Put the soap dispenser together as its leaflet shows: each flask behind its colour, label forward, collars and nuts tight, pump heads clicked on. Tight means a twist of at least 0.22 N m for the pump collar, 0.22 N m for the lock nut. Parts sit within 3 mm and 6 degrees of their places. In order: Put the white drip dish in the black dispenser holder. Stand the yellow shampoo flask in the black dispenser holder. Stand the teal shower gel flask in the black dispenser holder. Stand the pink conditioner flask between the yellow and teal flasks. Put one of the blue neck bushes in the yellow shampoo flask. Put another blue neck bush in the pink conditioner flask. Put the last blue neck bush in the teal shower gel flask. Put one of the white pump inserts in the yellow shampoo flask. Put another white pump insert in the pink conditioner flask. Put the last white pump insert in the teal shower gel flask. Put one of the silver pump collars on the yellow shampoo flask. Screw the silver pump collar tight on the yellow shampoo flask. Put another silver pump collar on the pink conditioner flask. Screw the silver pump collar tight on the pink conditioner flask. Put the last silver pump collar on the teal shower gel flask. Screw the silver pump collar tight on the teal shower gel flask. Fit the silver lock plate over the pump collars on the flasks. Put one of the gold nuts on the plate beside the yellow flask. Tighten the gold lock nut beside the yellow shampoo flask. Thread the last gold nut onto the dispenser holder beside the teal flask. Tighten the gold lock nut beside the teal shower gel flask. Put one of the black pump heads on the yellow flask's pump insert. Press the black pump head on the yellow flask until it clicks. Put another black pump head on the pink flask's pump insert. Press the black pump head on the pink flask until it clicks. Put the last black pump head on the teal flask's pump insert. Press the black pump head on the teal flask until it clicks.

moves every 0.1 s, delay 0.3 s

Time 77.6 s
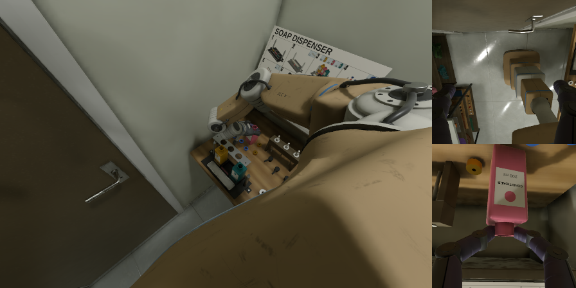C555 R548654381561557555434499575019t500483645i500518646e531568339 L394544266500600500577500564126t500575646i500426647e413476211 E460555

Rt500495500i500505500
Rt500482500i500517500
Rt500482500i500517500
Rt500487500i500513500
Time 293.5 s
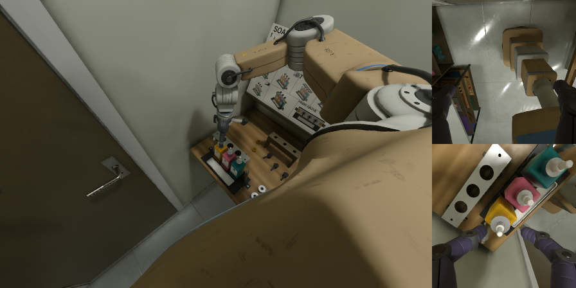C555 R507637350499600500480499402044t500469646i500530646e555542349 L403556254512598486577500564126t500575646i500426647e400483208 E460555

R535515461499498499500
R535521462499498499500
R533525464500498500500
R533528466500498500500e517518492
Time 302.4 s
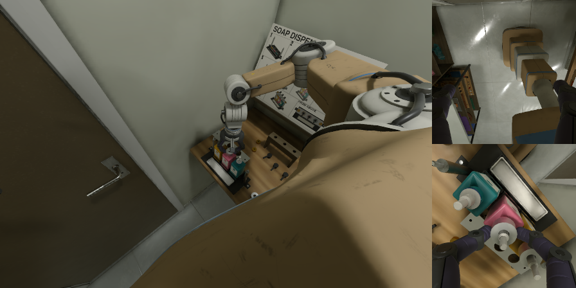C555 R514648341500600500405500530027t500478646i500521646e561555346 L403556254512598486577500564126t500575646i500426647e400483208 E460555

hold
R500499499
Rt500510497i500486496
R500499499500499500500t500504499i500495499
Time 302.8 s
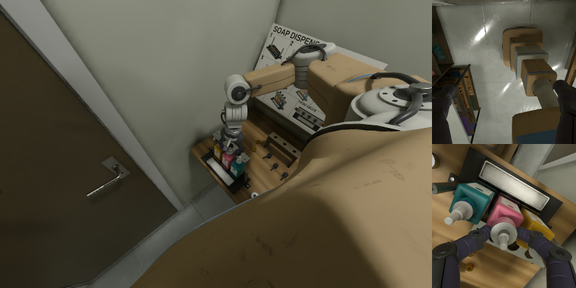C555 R514648341500600500409500541027t500478646i500521646e561555346 L403556254512598486577500564126t500575646i500426647e400483208 E460555

R500499499500494500500t500499500i500501500
R500499499500474500500t500497500i500503500e496495502
R500499498500453500500t500497500
R500498498501443500500
R500498498500442501500i500501500
R501498498500442500500t500499500i500501500
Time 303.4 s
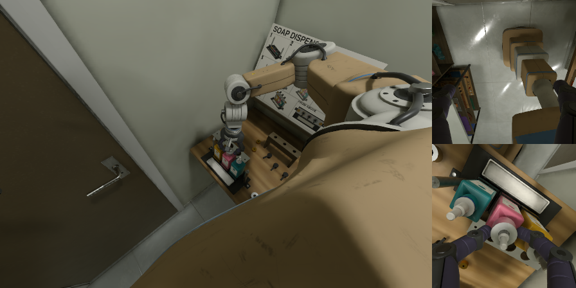C555 R514648341500600499403501525032t500476646i500524646e561554347 L403556254512598486577500564126t500575646i500426647e400483208 E460555

R501498499500442500500i500501500e495493502
R500498498500441500500i500501500
R500498498500442500500i500501500
R500498498500440500500
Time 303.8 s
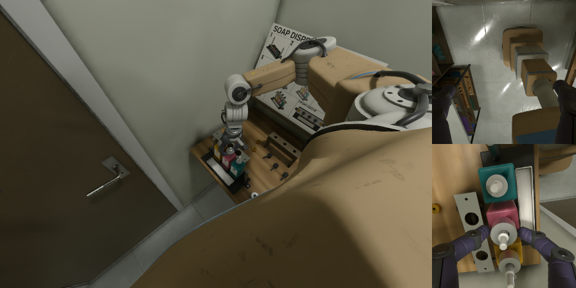C555 R514648341500600500426500433035t500474646i500525646e560551347 L403556254512598486577500564126t500575646i500426647e400483208 E460555

R500498499500445501500
R500498499500465500500e496496501
R500499498501487500500
R500499498
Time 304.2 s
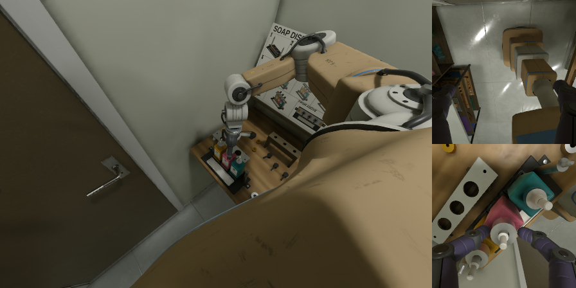C555 R514648341500600499503499400036t500473646i500526646e560550348 L403556254512598486577500564126t500575646i500426647e400483208 E460555

hold
Rt500505500i500496500
hold
Rt500505500i500496500
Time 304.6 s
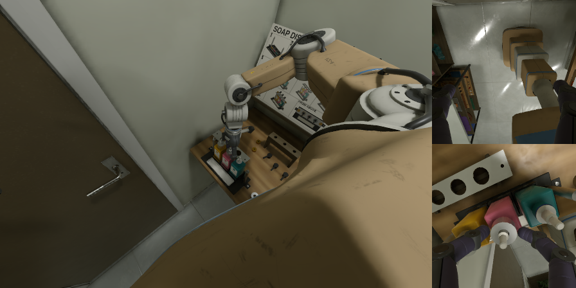C555 R514648341500600500524500403037t500473646i500526646e559549348 L403556254512598486577500564126t500575646i500426647e400483208 E460555

Rt500501500i500499500
Rt500505498i500493498
Rt500509497i500486496
R500499499500504500500t500512496i500482494
R500499499500525500500
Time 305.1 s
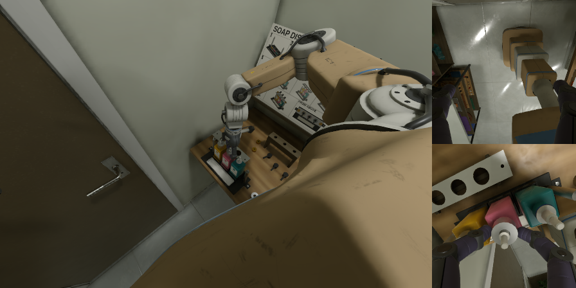C555 R514648341500600500524500403031t500477646i500524647e559549348 L403556254512598486577500564126t500575646i500426647e400483208 E460555

R501498499500547500500t500512496i500482494
R501498499500557500500e500504499
R501499499500559500500
R500499498500560500500
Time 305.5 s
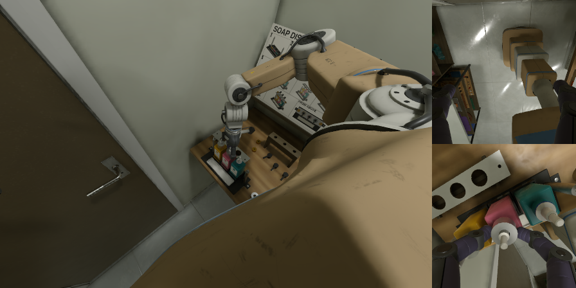C555 R514648341500600500509500400028t500478646i500522646e559550348 L403556254512598486577500564126t500575646i500426647e400483208 E460555

R500498498500560500500
R500498499500560500500e499502500
R500499499500558500500
R500499498500560500500
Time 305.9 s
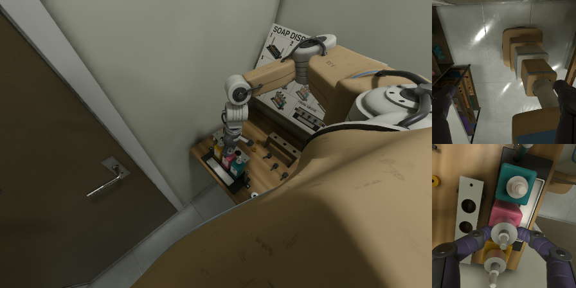C555 R514648341500600500429500429028t500478646i500522646e561552347 L403556254512598486577500564126t500575646i500426647e400483208 E460555

R500498498500556500500
R500498499500535500500
R500499499500513500500
hold
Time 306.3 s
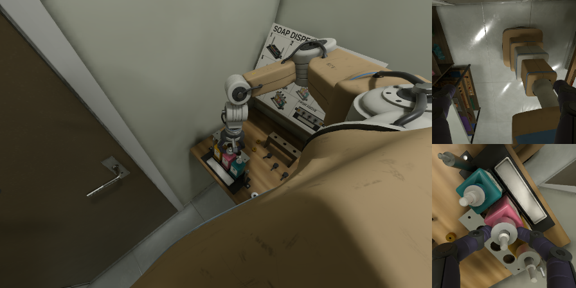C555 R514648341500600500401500511028t500478646i500522646e561554347 L403556254512598486577500564126t500575646i500426647e400483208 E460555

hold
R500498498500499500500t500509497i500487496
R500498498500494500500t500503499i500495499
R500498499500474500500t500499500i500501500
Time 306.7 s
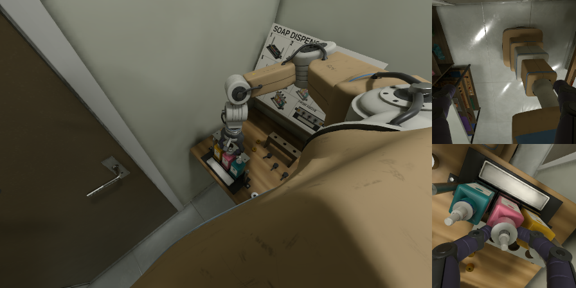C555 R514648341500600500409500541028t500478646i500522646e561555346 L403556254512598486577500564126t500575646i500426647e400483208 E460555

R500498499500453500500t500497500i500503500e496494502
R500498498500444500500
R500498498500440500500
R500499498500441500500t500499500i500501500
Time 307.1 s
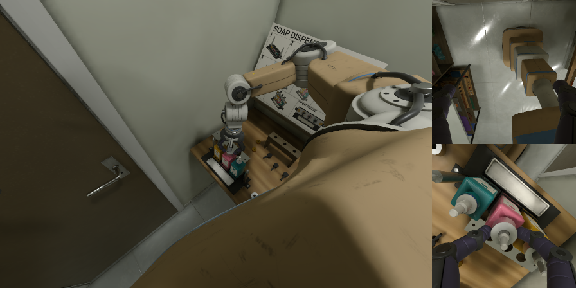C555 R514648341500600500401500516031t500476646i500523646e561554346 L403556254512598486577500564126t500575646i500426647e400483208 E460555

R500499498500441500500t500499500i500501500
R500498499500442501500t500499500e496492502
R500498499500441501500t500499500
R500498498501441500500i500501500
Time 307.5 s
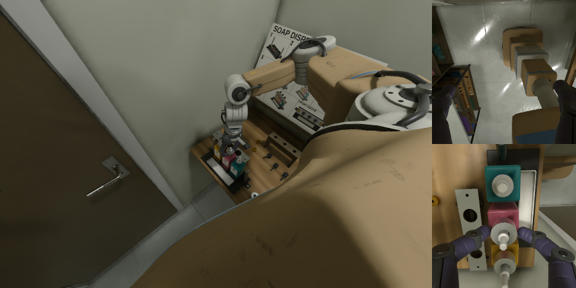C555 R514648341500600500433500426035t500474646i500525646e560552347 L403556254512598486577500564126t500575646i500426647e400483208 E460555

R501498498501444500500
R500498499500466500500
hold
hold
